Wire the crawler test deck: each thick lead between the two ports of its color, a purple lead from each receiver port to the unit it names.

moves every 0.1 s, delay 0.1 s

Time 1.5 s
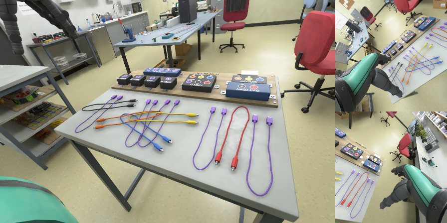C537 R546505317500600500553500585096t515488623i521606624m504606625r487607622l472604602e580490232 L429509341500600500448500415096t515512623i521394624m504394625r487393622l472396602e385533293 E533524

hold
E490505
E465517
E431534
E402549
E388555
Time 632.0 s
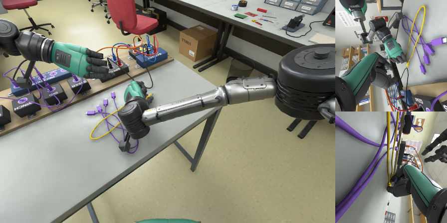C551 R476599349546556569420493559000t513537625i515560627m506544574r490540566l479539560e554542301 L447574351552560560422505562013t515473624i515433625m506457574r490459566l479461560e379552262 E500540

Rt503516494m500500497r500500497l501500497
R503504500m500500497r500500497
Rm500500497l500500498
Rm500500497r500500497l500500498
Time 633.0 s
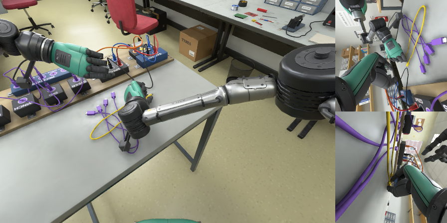C551 R476599349546556569420493559000t513539624i515559626m507544565r490540558l479540552e554541301 L447574351552560560422505562013t515473624i515433625m506457574r490459566l479461560e379552262 E500540

R501492500r499501499l500501499
R503484498e503488501 L504500500
R507478494t502512496i502485495r499501499 L509501499
R516481487t502508498i502489497r500502499 L517504499
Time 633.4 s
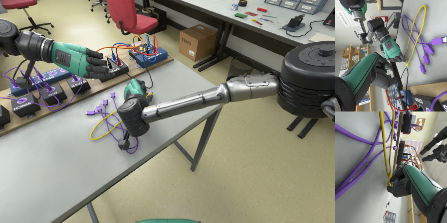C551 R477596348546557568420494559000t513538624i516558626m507545563r490542557l478541551e555539301 L447574351552561560422505562013t515473624i515433625m506457574r490459566l479461560e379552262 E500540

R524489481 L524506499
R528496479t502509497i502488496m500500501r500501500 L532510500e507504508
R525499480t502512496i502487495 L537515501501500500500e509506510
R520500484t502514496i502486495 L537521502
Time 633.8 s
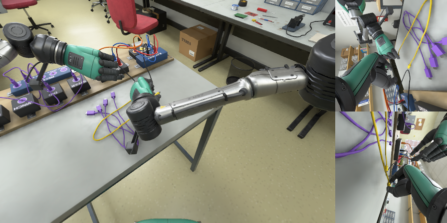C551 R485592342546557568420494559000t513536625i516558626m507545563r490543556l478542551e564536300 L456577351552561560422505562013t515473624i515433625m506457574r490459566l479461560e381554264 E500540

R514501489t502516494i502485494 L530529504
R509500494t502511497i501490497m500500499 L520532505
Rt502510497i501491497 L512531506500499499500
L507525505
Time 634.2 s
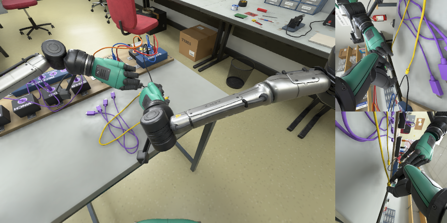C551 R491592337546557568420494559000t513537624i516558626m507545563r490543556l478542551e569535299 L468588353552560561422505562013t515473624i515433625m506457574r490459566l479461560e386559269 E500540

Ri502490497m500500501 L504518503
L502510501
R500500499
hold
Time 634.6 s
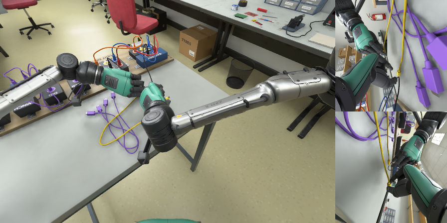C551 R492592337546557568420494559000t513537624i516558626m507545563r490543556l478542551e570535299 L470596354552560561422506562013t515473624i515433625m506457574r490459566l479461560e389562270 E500540

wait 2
L500500500
Lt499498500i500502500
L499503501500498501500t500496499i501505499r500500499l500500499
L498506501500495501500t500499500i500502500l500501500
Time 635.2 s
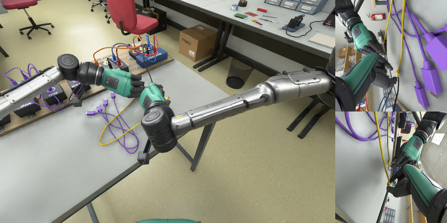C551 R492592337546557568420494559000t513537624i516558626m507545564r490543556l478542551e570535299 L470596354552560561421505562011t515472624i515434625m506457574r490459566l479461560e389563270 E500540

L498509501e497499497
L499510500
L500509500
L500508499l500499500
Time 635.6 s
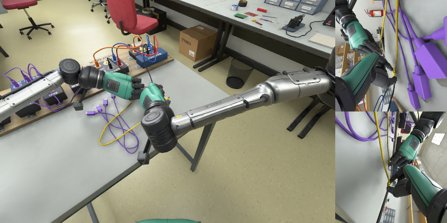C551 R492592337546557568420494559000t513537624i516558626m507545564r490543556l478542551e570535299 L470599355549560563419505558010t515471624i515435626m506457574r490459566l479462560e388562269 E500540

hold
L500503500
hold
Lt503500501r500500501
hold
Lt503495500i501506500
Lt502494500
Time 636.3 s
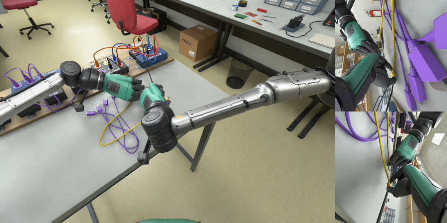C551 R492592337546557568420494559000t513537624i516558626m507545564r490543556l478542551e569536299 L469600355549560564419505558010t513471625i515435626m506457574r490459566l478461560e388563269 E500540

Li501507500
Lt502494500i501508500
Lt501494500i501509499
Lt501494500i501510499
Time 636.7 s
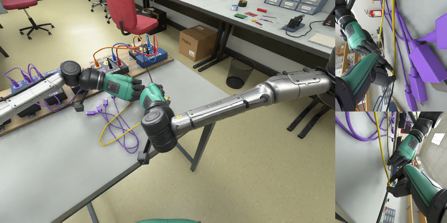C551 R492592337546557568420494559000t513537624i516558626m507545564r490543556l478542551e569536299 L470600355549560563419505558003t514466625i515439627m506457574r490459566l478461560e388563269 E500540

Lt501498499i501508498
Lt502492497i502514496m500500499r500500498l500500499
Lt503486495i504520493m500500497r500500497l501500497
Lt503482493i504523491
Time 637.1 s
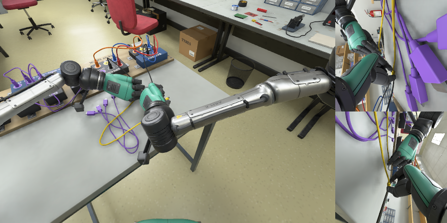C551 R492592337546557568420494559000t513537624i516558626m507545564r490543556l478542551e569536299 L470600355549560563419505558000t514464625i515441627m506457574r490459566l478461560e388563269 E500540

Lm500500497r500500497
Lt502483494i503524491m500500497r500500497l501500498
Lm500500497l500500498
Lm500500497r500500497l500500498
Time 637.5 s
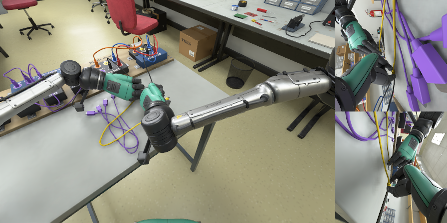C551 R492592337546557568420494559000t513537624i516558626m507545564r490543556l478542551e569536299 L470600355549559563419505558000t514462624i517441627m506456570r490460562l479461556e388563269 E500540

Lm500500497l500500498
Lt504484494m500500497r500500497l500499498
hold
Lm500500497r499499498l500499498
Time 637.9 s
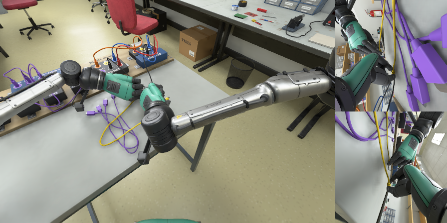C551 R492592337546557568420494559000t513537624i516558626m507545564r490543556l478542551e569536299 L470600355549559563419505558000t514462624i517441627m507456566r491460559l479460554e388563269 E500540

hold
L498504500
R499497500 L499499500m500499499r500499499l500499499
R498494499 L499494499
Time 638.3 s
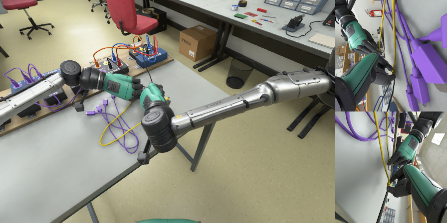C551 R492592337546557568420494559000t513537624i516558626m507545564r490543556l478542551e569536299 L470600355549559563419505558000t514462624i517441627m507456563r490459557l478459552e388563269 E500540

R498491498498500501500 L498490499498500502500
R498489497496500503500e504492499 L498486498496500503500t504487496i501517494m500499500r500499499
R498480495491500507500e511487497 L497477495492500507500t504492498i500512496
R496473494487500510500e515488495 L497470494488499509500
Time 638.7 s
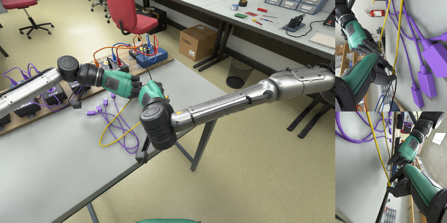C551 R491589336545559567420494560000t513537624i516558626m507545564r490543556l478542551e570534299 L469596354548562562419505558000t514463624i518443627m507455563r490458556l478458551e388561269 E500540

R497479496490500508500i501489496 L497476496491499508500t503489497
R499491498t502509497 Li501511496
R500500499499500500500t502510497 Lm500500501
Ri502490497
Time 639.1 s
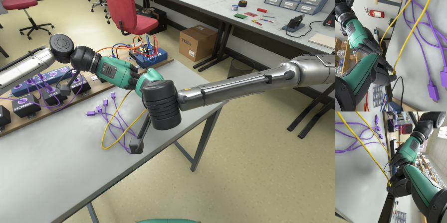C551 R490582334539571559420494560000t513536625i516558626m507545564r490543556l478542551e574531298 L468589353541573554418504557001t516465625i517443627m507455563r490458556l478458551e387555272 E500540

L500499500
hold
hold
L501499499
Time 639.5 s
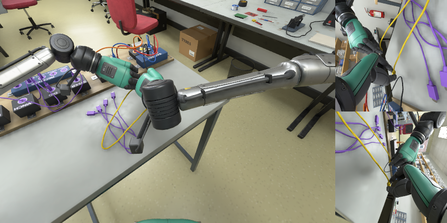C551 R490582334540571558420495560000t514536624i516558626m507545564r490543556l478542551e574531297 L468589353541573554418504557001t516464625i516443627m507455564r490458556l478458551e387555272 E500540

hold
L500499500t500489497r500500501
L500499500
hold
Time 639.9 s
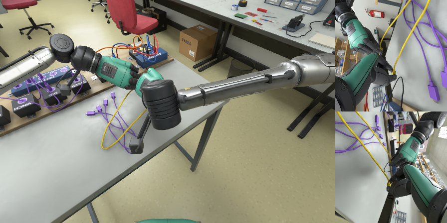C551 R490582334540571558421495560000t514536624i516558626m507545564r490543556l478542551e574531297 L468589352541573554418504557001t516464625i516443627m507455564r490458556l478458551e387555272 E500540

hold
R499496499498500502500 L499495498497501500500
R499491497495500504500 L497489496495501502500
R498482496491500507500 L496478495491500505500
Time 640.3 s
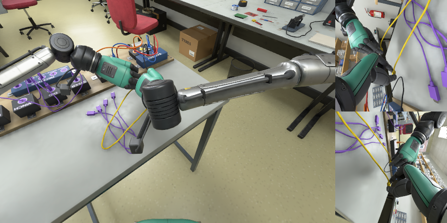C551 R490582334539572558421495560000t514536624i516558626m507545564r490543556l478542551e575531297 L468588352542574553418505557001t516464625i516443627m507455564r490458557l478458551e388555272 E500540

R497475495488500510500 L496470494487500509500
R496468494484500513500 L495459493482499512500t500488496e511472520
R496464493481501515500 L494453491479498514500r500499499e515467523
R496461493480502516500i501489496 L493449491477496514500t500486495i502514495e518468522
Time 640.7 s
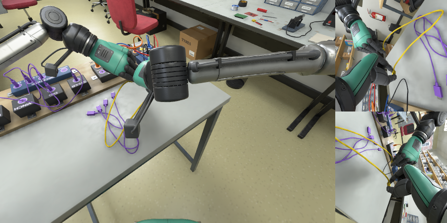C551 R488573332529584545421495561000t514536624i516558626m507545564r490543556l478542551e579529296 L466577349534585540418506556001t516464625i516443627m507455564r490458557l478458551e390548277 E500540

R496461493480502517500i501490497 L494451492477494513500t500489496i501512496m500500499e521470521
R498460494481503517500t502510497 L496454494477491511500t501487496i502514496e521471518
R501459497482504516500i502489497 L497458495478489509500t501485495i502515495
R505457500484504514500i501490497 L499465497479486507500t501490497i502511497
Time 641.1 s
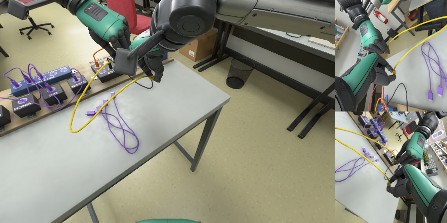C551 R486558328510598519424495565000t514536624i516558626m507545564r490543556l478542551e584527293 L463558345516598512412509547000t515464625i516443627m507455563r490457556l478458551e397536286 E500540

R509457505486504513500 L500470500481483505500
R517458511487504512500e511494493 L502476502482480503500m500500501
R524462516489504511500 L503478503484479501500
R532471522490505510500 L505481504486477500500
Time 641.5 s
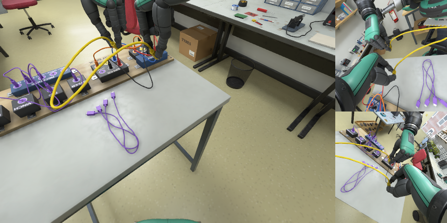C551 R488542329492600498429496570000t514536624i516558626m507545564r490543556l478542551e587525291 L463546344510599487404512524000t515464625i516443627m507455563r490457556l478458551e403529289 E500540

R538482526490505510500 L507482505487475499500
R542491530490506510500 L509485507488474498500
R543496531491506509500 L512487509489474498500e493495495
R543500530491506509500i502489496 L514491510490475498500e494495496
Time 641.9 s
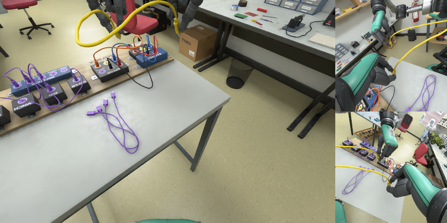C551 R502532339477596486435496576000t514536624i516558626m507545564r490543556l478542551e594527288 L466538346518595473402515488000t515464625i516443627m507455564r490457556l478458551e402527289 E500540

R542501529491506509500i502490496 L515494510490475498500e494497496
R539503527492506508500 L516497510490474498500t501488496i502513495e493500495
R536504525493506507500t502512496i502489496 L516499510489474498500t501490497i502511496e493499495
R531506521494505507500t502510497i501490497 L516501511489474498500t501489497e493498494
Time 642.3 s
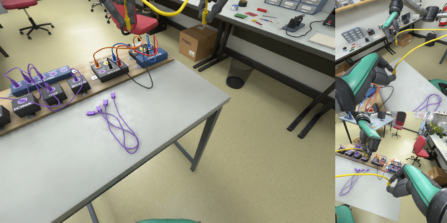C551 R518533350464590476442499581000t514536624i516558626m507545564r490543556l478542551e597530285 L472536350530590468413513453000t515464625i516443627m507455564r490457556l478458551e400526287 E500540

R526508518495505506500 L516503510490474498500i501510497
R519510514496504504500 L516504510490475499500t501488496i501511496
R515510510497503503500 L514505508491477498500t501486496i501513496m500500499
R509510506497502502500 L511506506493482499500t501490497i502511497
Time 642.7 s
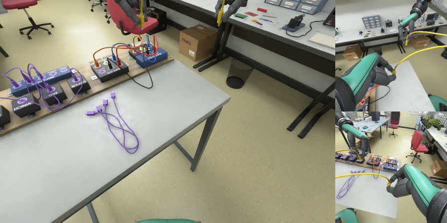C551 R528535358455585472447500585000t514536624i516558626m507545564r490543556l478542551e599533284 L479536354544584468435506425000t515464625i516443627m507455564r490457556l478458551e398525285 E500540

R505508503498502502500 L507506504495487499500
R501504501 L504504502m500501500
hold
L500500500
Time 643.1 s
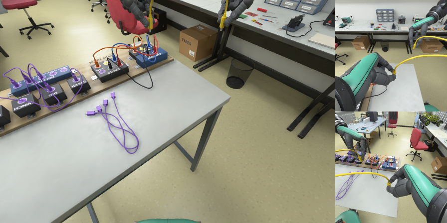C551 R531539360452583471450502586000t514536624i516558626m507545564r490543556l478542551e599535284 L482538356551581471450500413000t514464625i516443627m507455563r490457556l478458551e397524285 E500540

hold
hold
hold
hold
L500500499500499500500
